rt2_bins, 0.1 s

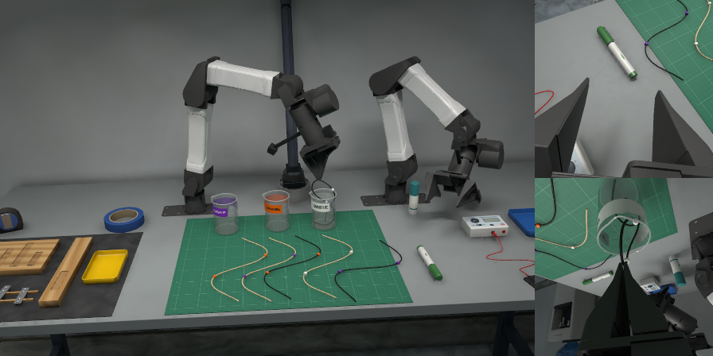R 195 54 951, 14 44 -89, -95 30 0, 2. L 309 354 916, 66 -45 -60, -61 -79 -7, 75. Camera 1515 -85 1535, -91 0 -40, 2 100 -4

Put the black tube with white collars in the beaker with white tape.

0 126 128 123 127 128 140 250 128 128 128 128 128 128 0
